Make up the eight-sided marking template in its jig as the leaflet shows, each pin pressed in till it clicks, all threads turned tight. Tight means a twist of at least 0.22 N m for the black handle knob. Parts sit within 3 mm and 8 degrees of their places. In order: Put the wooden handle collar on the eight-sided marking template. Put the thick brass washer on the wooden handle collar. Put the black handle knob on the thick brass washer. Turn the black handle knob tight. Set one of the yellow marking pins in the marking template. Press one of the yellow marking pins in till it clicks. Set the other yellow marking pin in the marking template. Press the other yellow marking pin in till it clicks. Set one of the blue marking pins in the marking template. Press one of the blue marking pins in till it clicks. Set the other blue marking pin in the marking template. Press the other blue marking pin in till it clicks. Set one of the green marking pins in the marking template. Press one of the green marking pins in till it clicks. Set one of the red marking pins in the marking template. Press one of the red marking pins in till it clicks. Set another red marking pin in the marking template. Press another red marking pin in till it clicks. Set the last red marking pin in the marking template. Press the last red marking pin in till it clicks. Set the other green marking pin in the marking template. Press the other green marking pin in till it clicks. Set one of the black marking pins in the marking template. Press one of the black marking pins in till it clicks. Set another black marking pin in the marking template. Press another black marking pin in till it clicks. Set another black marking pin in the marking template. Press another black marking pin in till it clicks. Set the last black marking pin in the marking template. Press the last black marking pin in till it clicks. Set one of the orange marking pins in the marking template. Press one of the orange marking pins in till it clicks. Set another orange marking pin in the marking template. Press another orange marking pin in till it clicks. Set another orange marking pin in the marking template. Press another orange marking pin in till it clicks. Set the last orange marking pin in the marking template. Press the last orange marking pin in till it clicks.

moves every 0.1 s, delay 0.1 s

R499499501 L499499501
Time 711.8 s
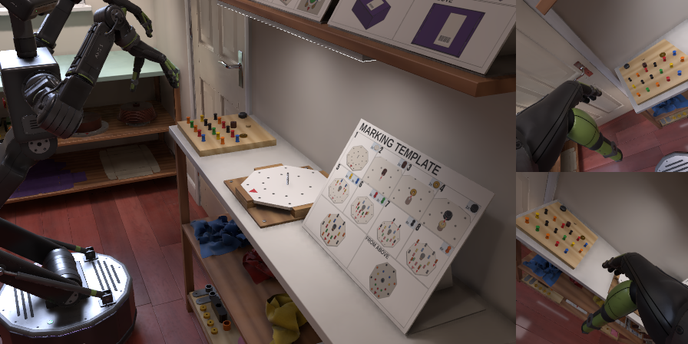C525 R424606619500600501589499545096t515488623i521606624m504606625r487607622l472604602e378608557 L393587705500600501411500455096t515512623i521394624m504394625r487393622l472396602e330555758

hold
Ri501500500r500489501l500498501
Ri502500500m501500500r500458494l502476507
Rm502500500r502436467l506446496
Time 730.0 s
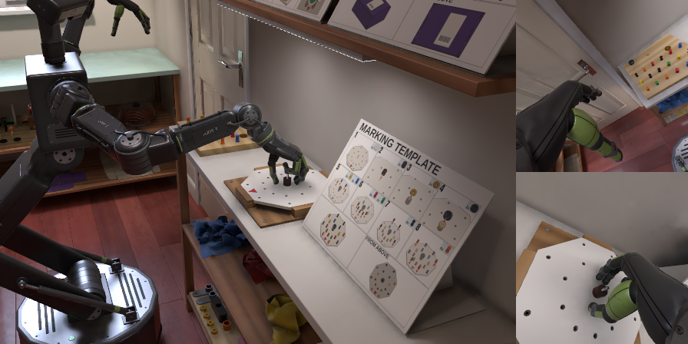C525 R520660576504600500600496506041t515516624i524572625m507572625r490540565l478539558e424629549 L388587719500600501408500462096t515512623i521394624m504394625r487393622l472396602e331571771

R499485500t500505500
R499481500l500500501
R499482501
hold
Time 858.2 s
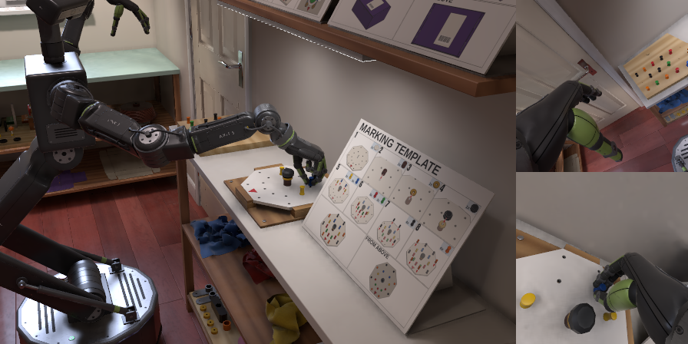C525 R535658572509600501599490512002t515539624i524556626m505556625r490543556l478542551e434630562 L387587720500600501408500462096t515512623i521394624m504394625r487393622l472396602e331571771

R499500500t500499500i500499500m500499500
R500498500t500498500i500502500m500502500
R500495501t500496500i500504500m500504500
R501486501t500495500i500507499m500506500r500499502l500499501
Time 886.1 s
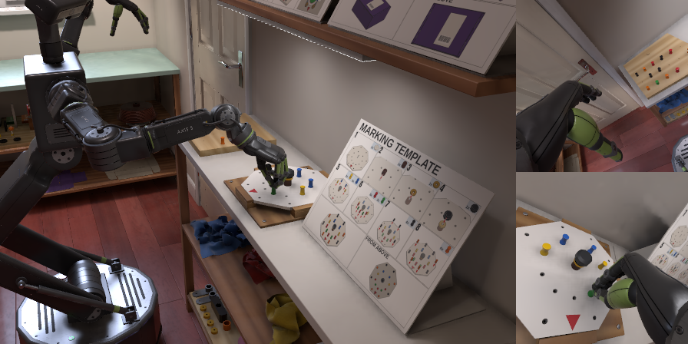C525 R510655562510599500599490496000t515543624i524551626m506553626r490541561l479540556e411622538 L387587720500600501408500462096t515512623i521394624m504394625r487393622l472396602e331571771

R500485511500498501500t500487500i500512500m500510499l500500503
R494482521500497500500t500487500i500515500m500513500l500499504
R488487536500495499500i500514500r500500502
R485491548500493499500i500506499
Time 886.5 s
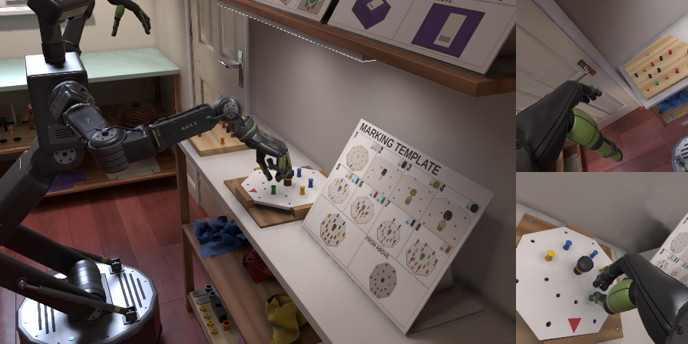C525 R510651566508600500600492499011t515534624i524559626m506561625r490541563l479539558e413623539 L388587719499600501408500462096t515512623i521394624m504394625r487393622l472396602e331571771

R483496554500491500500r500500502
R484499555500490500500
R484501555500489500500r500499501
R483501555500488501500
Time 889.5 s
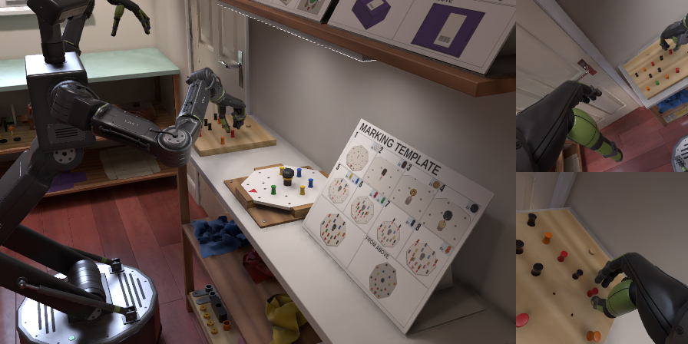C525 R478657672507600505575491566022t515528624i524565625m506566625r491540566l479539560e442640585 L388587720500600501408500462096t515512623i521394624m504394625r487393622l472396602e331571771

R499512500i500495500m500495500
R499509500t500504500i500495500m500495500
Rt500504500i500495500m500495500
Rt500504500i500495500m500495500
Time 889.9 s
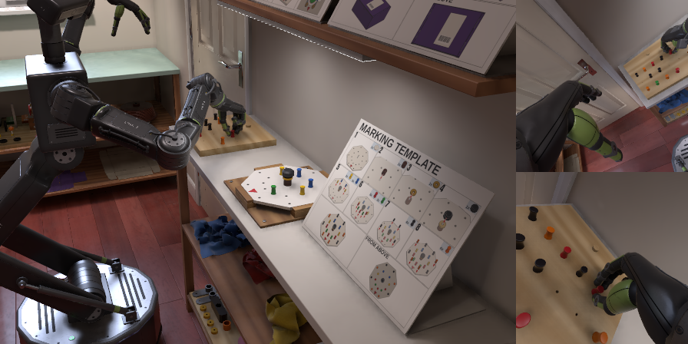C525 R478662673507600505575492566011t515533624i524559625m506560626r491540566l479539560e441643584 L388587720500600501408500462096t515512623i521394624m504394625r487393622l472396602e331571771

R499499499t500502500i500494500m500494500
Ri500499499m500498499
Rt501507498i499497499m500497498r500500499l500501499
Rt501513496i498496498m500495497r500500497l501500497
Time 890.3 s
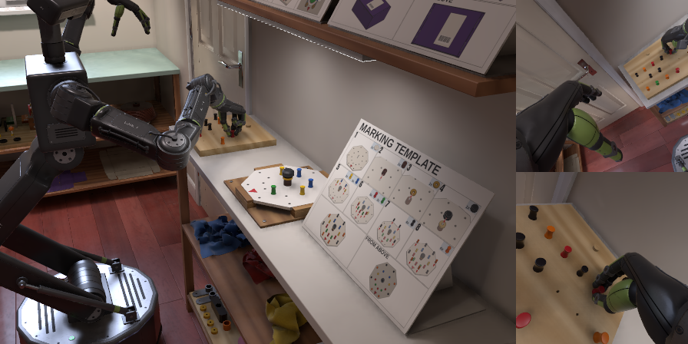C525 R478662673507600505575491566006t515534625i524555626m506556626r491540566l479539560e441643584 L388587720500600501408500462096t515512623i521394624m504394625r487393622l472396602e331571771

R499497499t502516494i498494497m500494496
R499488500t501514495r500500497l501501497
R500478499t501514495i499493497m499492496r500500497l501501497
R501476496
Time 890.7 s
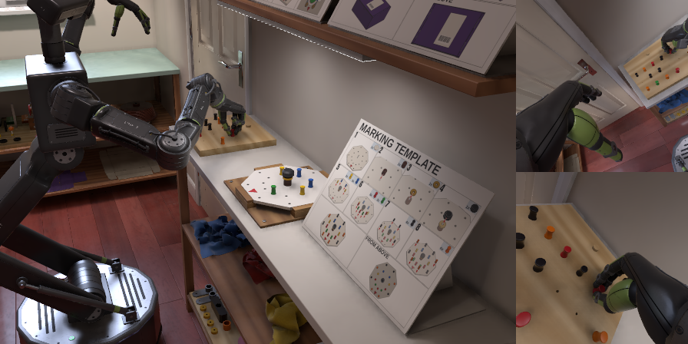C525 R478660672507600505575492566004t515537624i524555625m507557625r491540563l479539557e442642584 L388587720500600501408500462096t515512623i521394624m504394625r487393622l472396602e331571771

R503478489500501500500r499500497l500500498
R508482474500502500500
R513486460500503501500i498493498m500492497r500501497l500500498
R516489451500504501500
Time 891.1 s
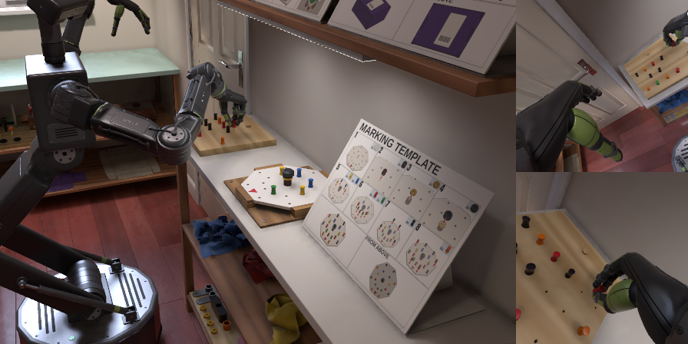C525 R480651667507600505576491565003t515537624i524555625m506556625r490540559l479540554e442638582 L388587720500600501408500462096t515512623i521394624m504394625r487393622l472396602e331571771

R518492448500505500500
R518495447500506500500r499501498l500501499
R518496447499507500500
R518495447499507500500
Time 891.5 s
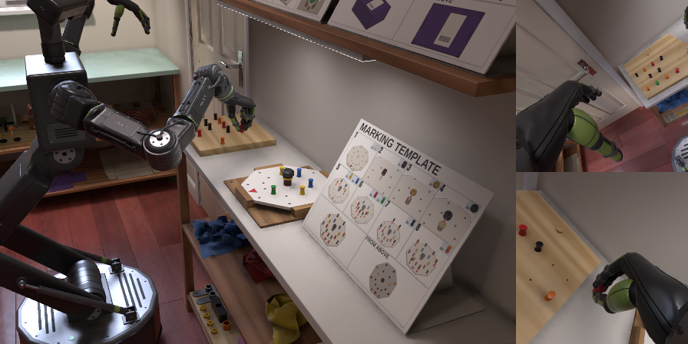C525 R488648646507600505580492559004t515537624i524555625m506556626r490541557l479540552e436635567 L388587720500600501408500462096t515512623i521394624m504394625r487393622l472396602e331571771

R518495447500508500500r500502499l500501499e481488470
R517495447500508500500
R517495447500508500500
R518496447500508500500
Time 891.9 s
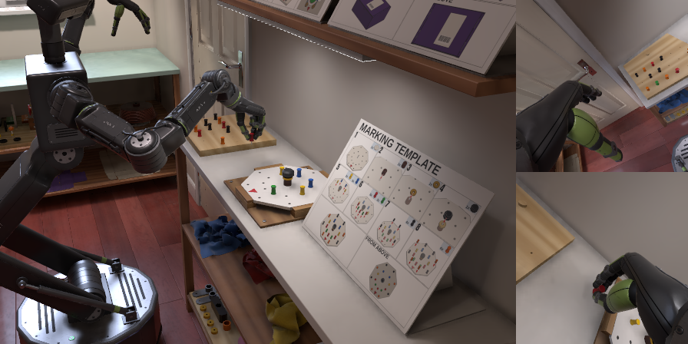C525 R496646622507600504586492550004t515537624i524555625m506556626r490543556l478542551e428631554 L388587720500600501408500462096t515512623i521394624m504394625r487393622l472396602e331571771

R518495447499508500500
R518495448499507500500
R518495448500507499500
R518495447500507499500
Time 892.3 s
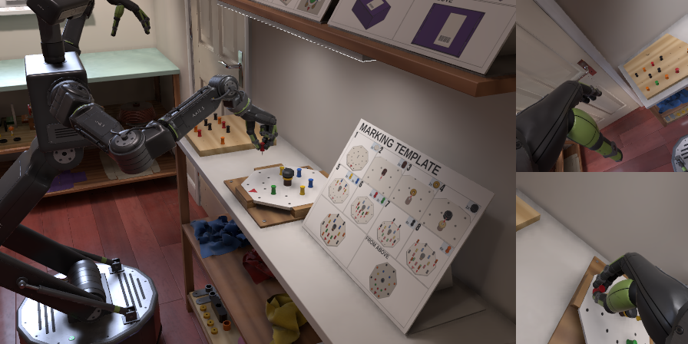C525 R504645599507600503592492540004t515537624i524555625m506556626r490543556l478542551e422627547 L388587719500600501408500462096t515512623i521394624m504394625r487393622l472396602e331571771

R518496448499507500500
R518497448499507500500
R517501449500506500500
R516509452500505500500
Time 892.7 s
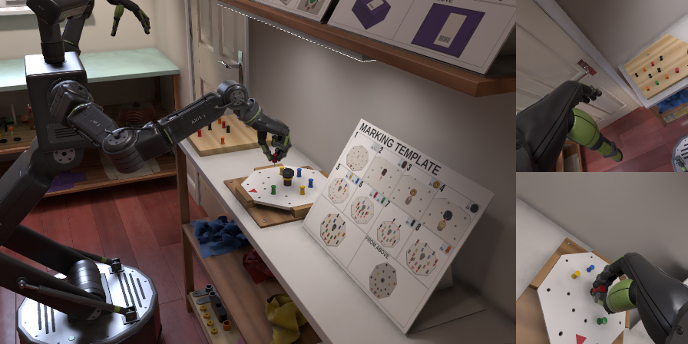C525 R512644576508600502595492530004t515537624i524555625m506556626r490543556l478542551e420625545 L388587719500600501408500462096t515512623i521394624m504394625r487393622l472396602e331571771

R514516459499504499500
R509520474499503499500
R503520489
R500512498
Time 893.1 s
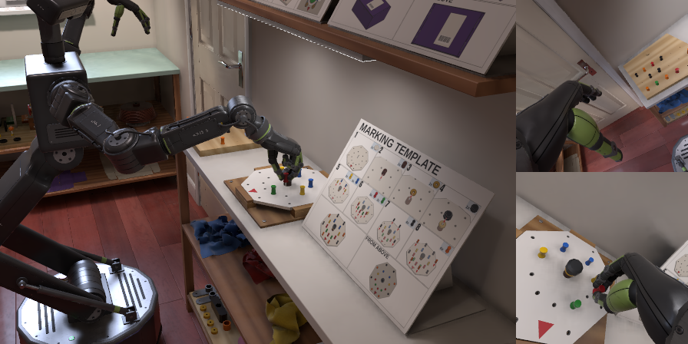C525 R518650559508600502597492524004t515537624i524555625m506556626r490543556l478542551e420626545 L388587719500600501408500462096t515512623i521394624m504394625r487393622l472396602e331571771

hold
Rt500514495
R499499501
Rt500516494i498492497m499491495
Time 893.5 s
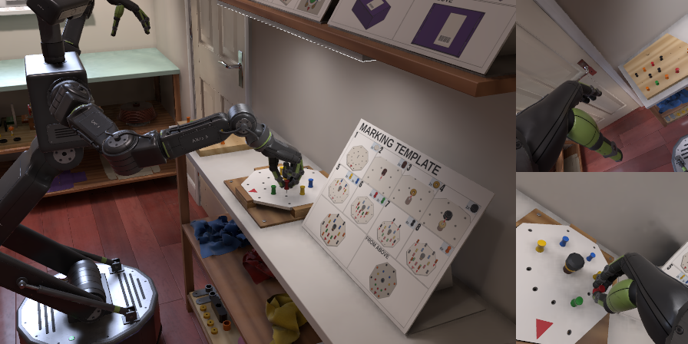C525 R518653558508600502597491524004t515537624i524555625m506556626r490543556l478542551e419627544 L388587719500600501408500462096t515512623i521394624m504394625r487393622l472396602e331571771

R499501502t501518493i498491496m499490495
R499504503t501519493m499489495
R499506502m500490495
R499507501
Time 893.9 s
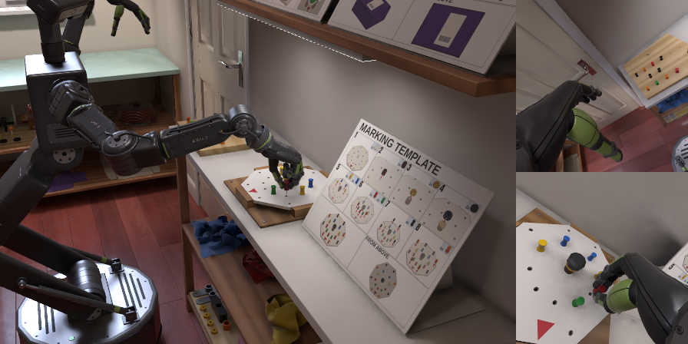C525 R518654559508600502597491524003t515537624i524554625m506556625r490543556l478542551e419627544 L388587719500600501408500462096t515512623i521394624m504394625r487393622l472396602e331571771

R499507500
R499507500
R499510501
R499511501
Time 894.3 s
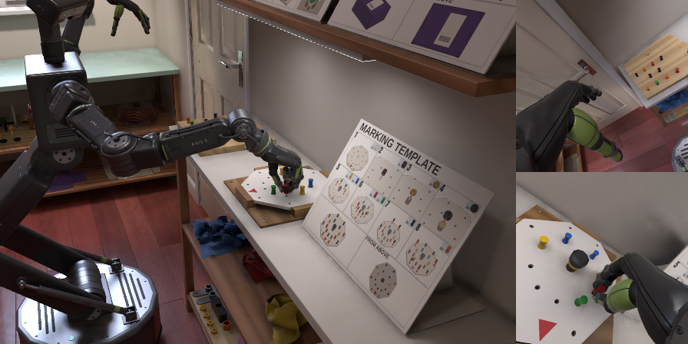C525 R518657558509600502597491524003t515537624i524554625m506556625r490543556l478542551e418628544 L388587719500600501408500462096t515512623i521394624m504394625r487393622l472396602e331571771

R499508500
hold
hold
R500503501t501515495i498494498m499492497
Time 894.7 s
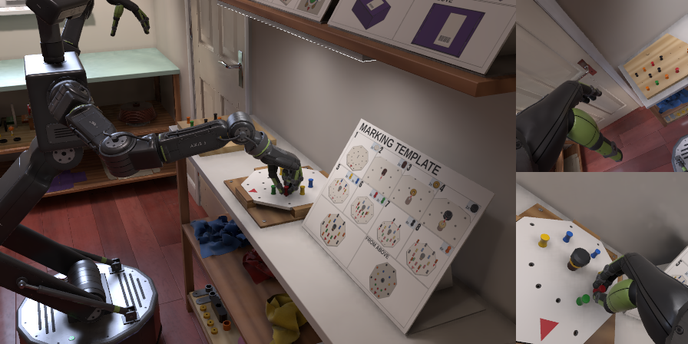C525 R518658558510600502597490523003t515537624i524554625m506556625r490543556l478542551e418628544 L387587720500600501408500462096t515512623i521394624m504394625r487393622l472396602e331571771

R500500501t500505499i499498500m500497499
R500499501t500499500i500501500m500501500
R499496501t500497500i500503500m500503500
R501486501t500496499i500505499m500505499
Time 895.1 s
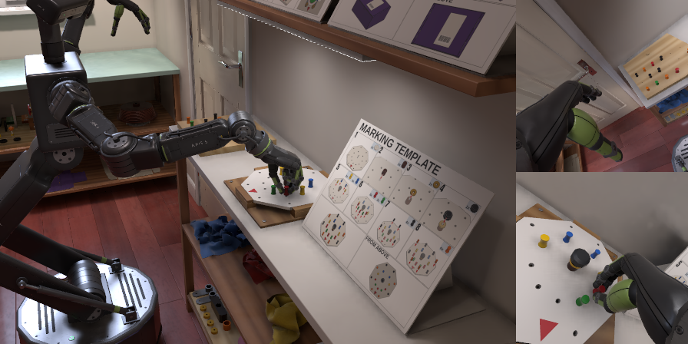C525 R518658559509600502597491524005t515536624i524555625m506557626r490543556l478542551e418628544 L388587719500600501408500462096t515512623i521394624m504394625r487393622l472396602e331571771

R502477500t500496500
R501482500m500502500
Rt500499500i500502500m500502500r500498502l500499502
Ri500502501r500499504l500499503
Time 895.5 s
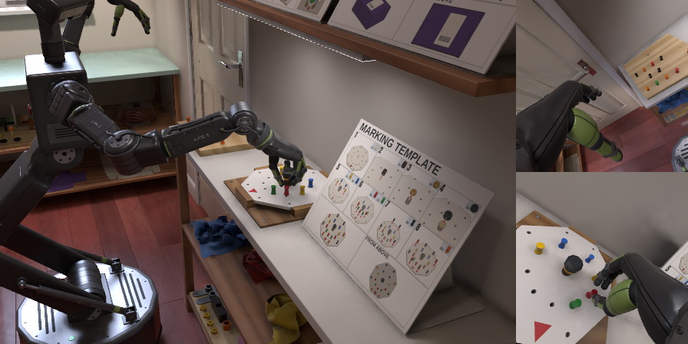C525 R519652558508600502597491524014t515531624i524560624m506561625r490543556l478542551e420627545 L388587719500600501408500462096t515512623i521394624m504394625r487393622l472396602e331571771

Rm500501500r500497505l501497504
Rr500499506l501499505
R499498501i500501500
R500497502r500500504l500500503
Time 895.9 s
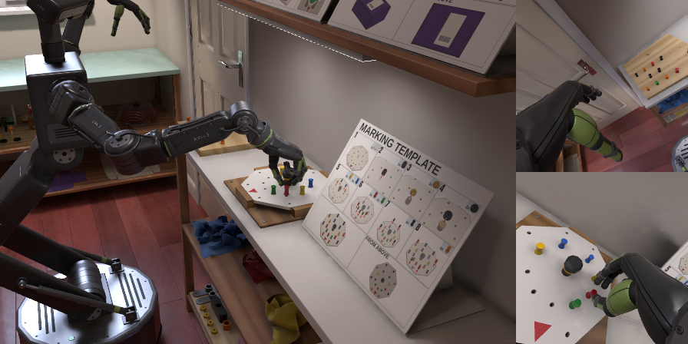C525 R519652558508600502597491524015t515531624i524562625m506562625r490540561l479539555e420627545 L388587719500600501408500462096t515512623i521394624m504394625r487393622l472396602e331571771

R500497502
Rr500500502l500500502
hold
Rr500500501
hold
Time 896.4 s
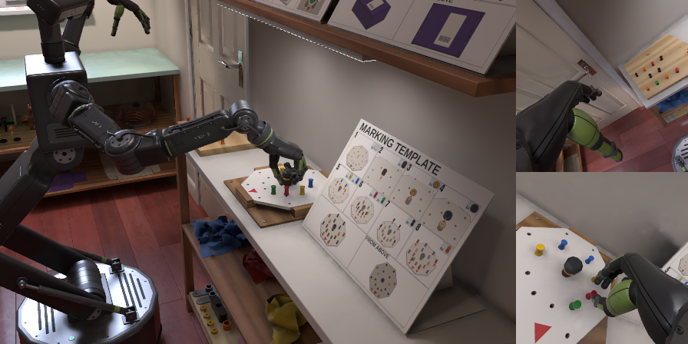C525 R519652559508600502597491524016t515532624i524562625m506563625r490540566l478539559e421627546 L388587719500600501408500462096t515512623i521394624m504394625r487393622l472396602e331571771

R499499501t500503500i500495500m500496500
R499500500
Ri500495500m500496500e499496498
Rt500503500i500495500m500496500
R499500500i500495500m500496500
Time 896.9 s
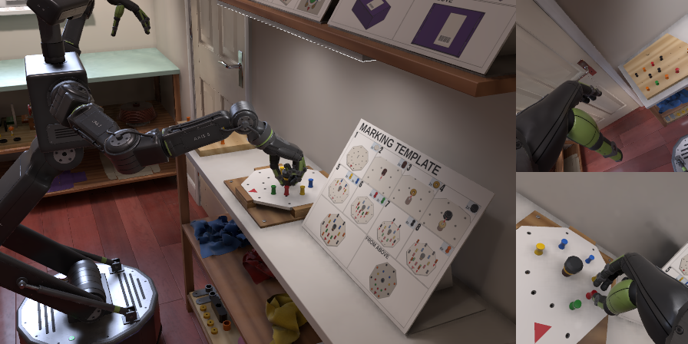C525 R519652559508600502597491524008t515534624i524557625m506558625r490540566l478539559e421627545 L388587719500600501408500462096t515512623i521394624m504394625r487393622l472396602e331571771

R499503501t500503500i500495500m500495500
R499506501t500503500i500495499m500495500
R499508500t500503500i500497499m500495500
R499511500t500503501i500498500m500497500
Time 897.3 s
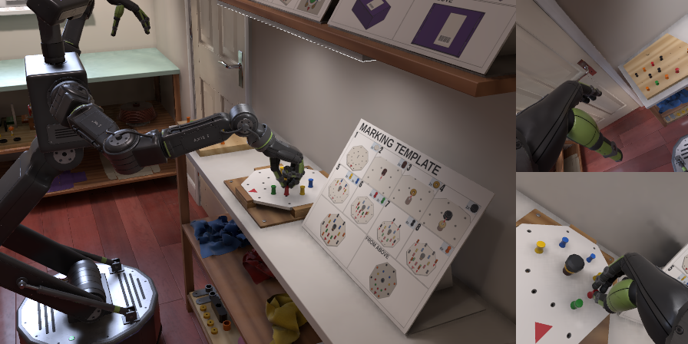C525 R519654558509600502597491524000t515538624i524551625m506553625r490540566l478539559e420627545 L388587719500600501408500462096t515512623i521394624m504394625r487393622l472396602e331571771

R499517500t500502501m500500499
R500519500t500503500m500500499
R501517500t500501500m500497499
Rt500502499i499497499m500495499r500500498l501500499
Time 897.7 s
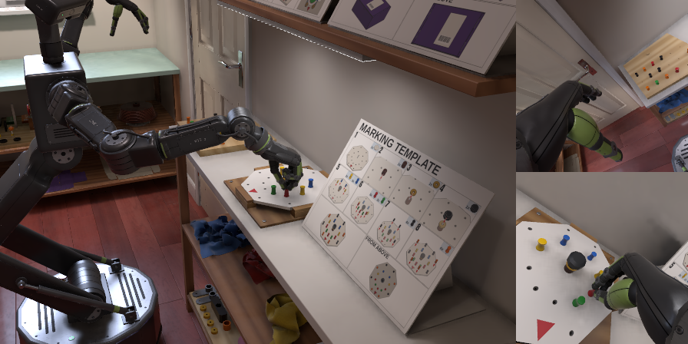C525 R518655558510599502597490523000t515542624i524552626m506554626r490540566l478539559e419627544 L387587720500600501408500462096t515512623i521394624m504394625r487393622l472396602e331571771

R503516501r500500497l501500498
hold
R502510501t500502499i499498499m499497498
R501498502t500497500i500504500m500503499r500500501
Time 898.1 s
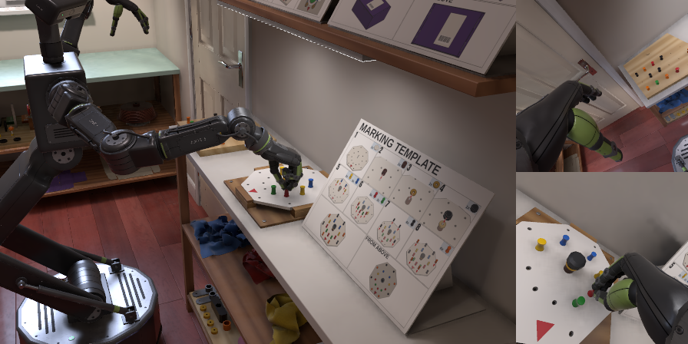C525 R519655558510599502597490523000t515541624i524551626m507553626r490540563l479539558e419627544 L387587720500600501408500462096t515512623i521394624m504394625r487393622l472396602e331571771

R500486505t500490500i501511500m500510499r500500502l500500502
R496478510500499500500t500488501i500515500m500513500
R487478520500497500500r500500502
R478483533500496500500i499506500
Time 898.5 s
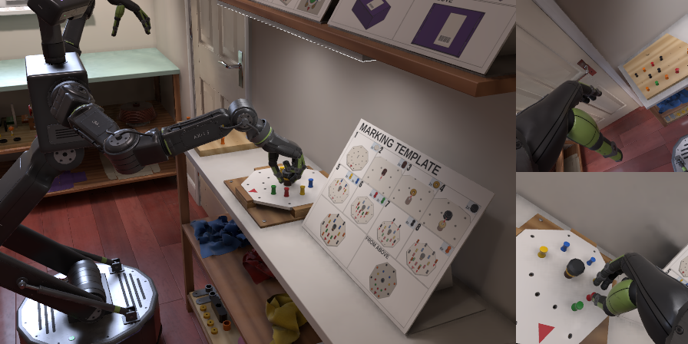C525 R518650561508600502597492525016t515531624i524562625m506563625r490540565l479539559e420626545 L388587719499600501408500462096t515512623i521394624m504394625r487393622l472396602e331571771

R473489543500495500500
R472495547500494500500
R471499547500493500500
R471501548501493500500
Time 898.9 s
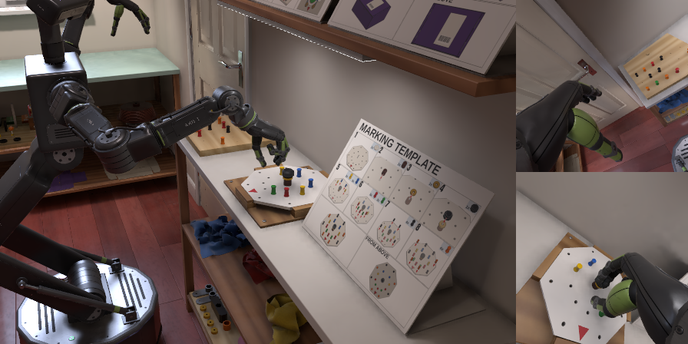C525 R507646579508600502594491532022t515528625i524565625m506565625r490540566l479539559e416624541 L388587719500600501408500462096t515512623i521394624m504394625r487393622l472396602e331571771

R471501548501492501500
R471501548500491501500
R471501548500491500500
R471501549501491500500
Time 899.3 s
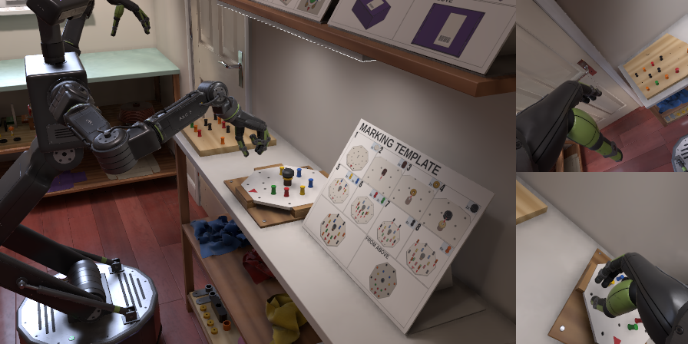C525 R494647600508600503590492543022t515528625i524565625m506565625r490540566l479539559e415624540 L388587719500600501408500462096t515512623i521394624m504394625r487393622l472396602e331571771

R471501548501491501500e510505508
R471501548500491501500
R471501548500491500500
R471502548500491500500
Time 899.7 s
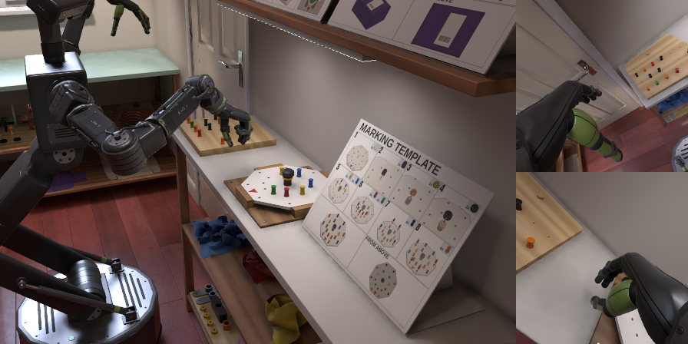C525 R482648620507600504583492555022t515528625i524565625m506565625r490540566l479539559e419627544 L388587719500600501408500462096t515512623i521394624m504394625r487393622l472396602e331571771

R471502547500491500500
R471501548500492500500
R471501548501492500500
R471502548501492500500
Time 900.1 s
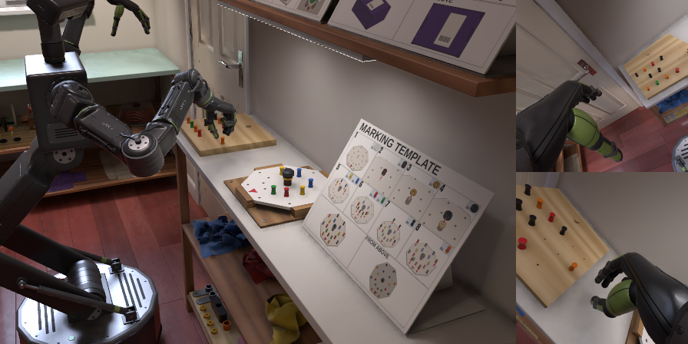C525 R470650641507600505576492565022t515528625i524565625m506565625r490540566l479539559e428633554 L388587720500600501408500462096t515512623i521394624m504394625r487393622l472396602e331571771

R471502547500493500500
R471502547500493500500
R472503546500494500500e519507541
R474506542500495500500e515506539
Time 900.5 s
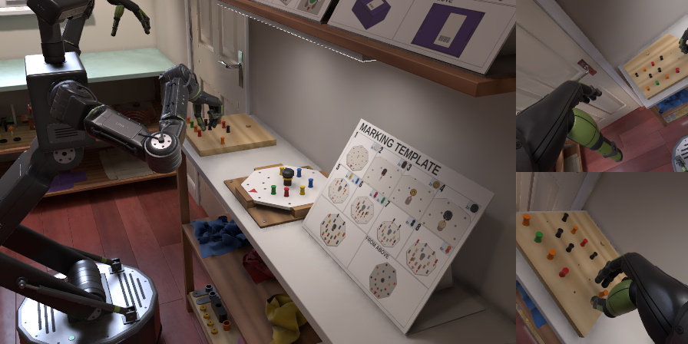C525 R458651661506600506568492573022t515528625i524565625m506565625r490540566l479539559e437638570 L388587720500600501408500462096t515512623i521394624m504394625r487393622l472396602e331571771

R479508533e510506532
R486510520501498500500
R492509510
hold
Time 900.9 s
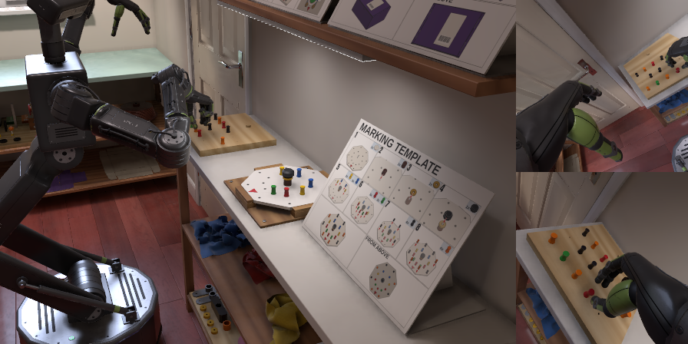C525 R450655674506600506565492576022t515528625i524565625m506565625r490540566l479539559e442641583 L388587720500600501408500462096t515512623i521394624m504394625r487393622l472396602e331571771

R499501500500500500500
hold
hold
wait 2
R500500498
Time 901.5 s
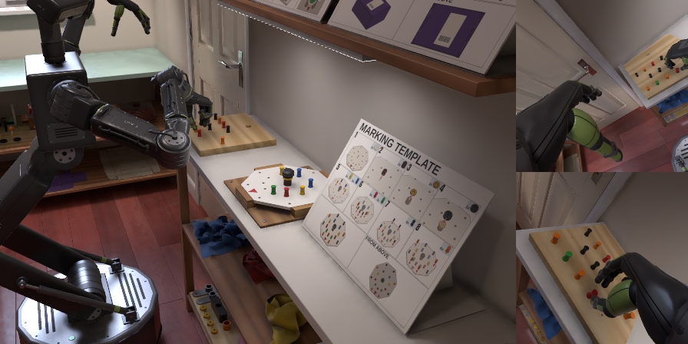C525 R450656675506600506565492576022t515528625i524565625m506565625r490540566l479539559e442642584 L388587720500600501408500462096t515512623i521394624m504394625r487393622l472396602e331571771

hold
hold
hold
R499506498t500506500i500495500m500495500
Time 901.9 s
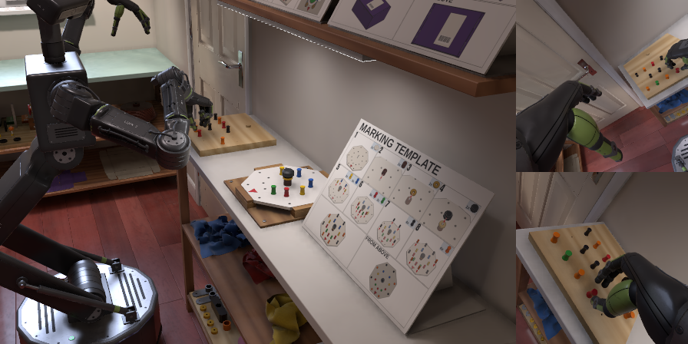C525 R450656674506600506565492576022t515528625i524565625m506565625r490540566l479539559e441642584 L388587720500600501408500462096t515512623i521394624m504394625r487393622l472396602e331571771

R499513498
R499514499t500506500i500495500m500495500
R500510499t500505500i500495500m500495500
R500505499t500505500i500495500m500495500
